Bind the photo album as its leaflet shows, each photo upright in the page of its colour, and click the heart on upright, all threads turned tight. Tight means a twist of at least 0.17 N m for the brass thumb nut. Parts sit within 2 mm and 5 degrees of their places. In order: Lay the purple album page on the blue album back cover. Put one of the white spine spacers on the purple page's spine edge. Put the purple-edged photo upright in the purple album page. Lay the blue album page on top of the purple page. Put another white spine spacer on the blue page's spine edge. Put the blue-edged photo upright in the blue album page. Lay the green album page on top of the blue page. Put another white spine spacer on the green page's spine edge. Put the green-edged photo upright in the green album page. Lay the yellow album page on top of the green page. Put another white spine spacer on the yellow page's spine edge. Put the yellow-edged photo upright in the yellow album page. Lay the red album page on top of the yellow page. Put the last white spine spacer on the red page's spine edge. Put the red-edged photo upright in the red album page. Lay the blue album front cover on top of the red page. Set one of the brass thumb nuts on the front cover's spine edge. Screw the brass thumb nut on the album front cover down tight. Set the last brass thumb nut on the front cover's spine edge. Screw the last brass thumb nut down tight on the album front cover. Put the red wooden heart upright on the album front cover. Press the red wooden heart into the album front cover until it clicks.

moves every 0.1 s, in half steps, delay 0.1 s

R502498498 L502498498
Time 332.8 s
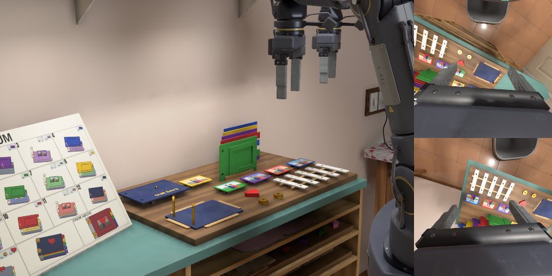C514 R586554641500600500462500408110e649497595 L546550558500600500462500408110e574496485

R502492498 L502494498
R502480498e500482500 L502480498e500482500
R501462496e500464500 L501462496e500464500
R501450496e500454500 L501450496e500454500
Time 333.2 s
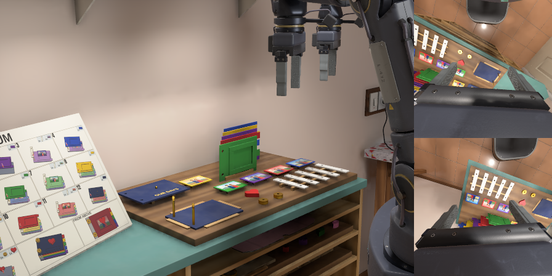C514 R586551641500600500462500408110e649496595 L546547559500600500462500408110e574495485

R501446496e500456500 L501446496e500456500
R500450498e498458500 L502452498e500458502
R500460498e498458500 L500460498e500458500
R502476498e500462500 L500476498e498462500
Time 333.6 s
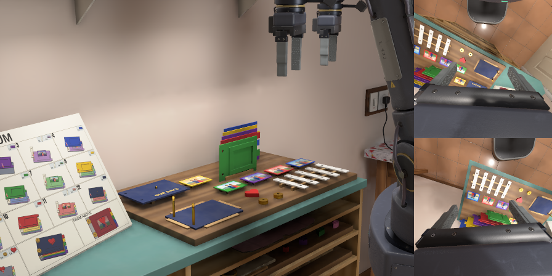C514 R586541641500600500462500408110e649487595 L547537558500600500462500408110e575486485

hold
hold
R502498498
hold
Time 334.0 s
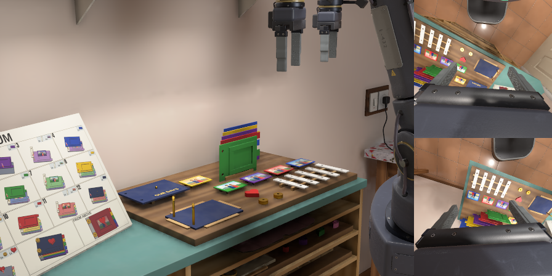C514 R586539641500600500462500408110e649482595 L546535558500600499462499408110e574481485

hold
B502500496
B507500485
B515501469
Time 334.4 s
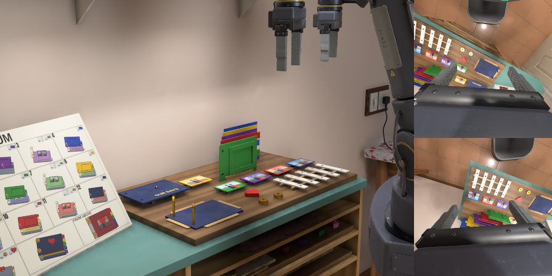C514 R586539641500600500461500408110e649482595 L546535559500600500461500408110e574481486

B523501453
B528500441
B533500432
B534500429
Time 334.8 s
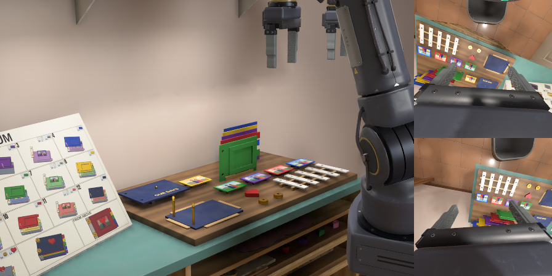C514 R595539650500600500448500414110e651482595 L544535575500600500448500415110e563481496

B534500428
B531500434
B527500444
B521500457
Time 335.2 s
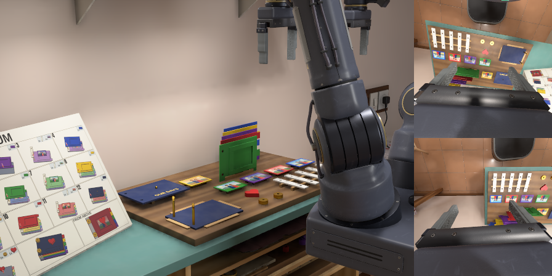C514 R610539661500600500432500426110e653482595 L545535597500600500432500427110e548481516

B512500474
hold
hold
hold
